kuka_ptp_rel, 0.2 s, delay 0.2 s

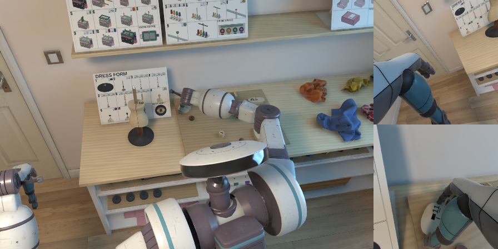R joints 105 33 -87 73 39 -71 108, 984 -233 833, 25 18 -95, 61 -79 1, 58, tips 21 4 153, 22 110 155, 9 54 80. L joints 27 60 46 120 71 -103 7, 503 597 1106, 0 0 -100, -100 0 0, 119, tips 22 14 152, 30 -130 154, 6 -130 154. Torso joints 410. Base. Camera -305 301 2150, 63 -27 -73, -38 -92 1

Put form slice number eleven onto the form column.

R: PTP_REL {A1 -0.23, A2 -1.23, A3 0.63, A4 -1.15, A5 -0.42, A6 -3.27, A7 3.50}
R: GRIP(44.0)
L: PTP_REL {A1 0.01, A2 0.01, A3 0.07, A4 0.15, A5 0.03, A6 -0.09, A7 0.10}
